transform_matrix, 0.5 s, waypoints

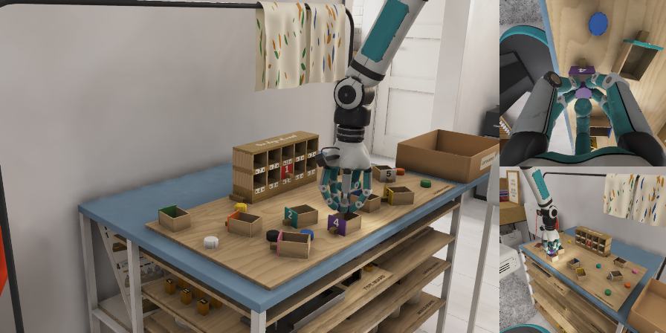R 470 37 74, 0 5 -100, 37 -93 -5, 25, tips 0 -19 145, 20 -6 146, 13 16 148, 13 -17 93, -19 -6 147. Base. Camera 83 1043 487, 51 -80 -30, -84 -54 1
matrix: 0.929 0.370 0.002 0.470 0.370 -0.928 0.050 0.037 0.020 -0.046 -0.999 0.074; gripper: 0.025; thumb: 0.000 -0.019 0.145; index: 0.020 -0.006 0.146; middle: 0.013 0.016 0.148; ring: 0.013 -0.017 0.093; little: -0.019 -0.006 0.147
base: 0.000 0.000 0.000

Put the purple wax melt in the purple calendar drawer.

matrix: 0.929 0.370 0.004 0.470 0.370 -0.928 0.051 0.036 0.023 -0.046 -0.999 0.062; gripper: 0.019; thumb: 0.000 -0.024 0.144; index: 0.022 -0.007 0.145; middle: 0.010 0.014 0.144; little: -0.015 -0.003 0.143
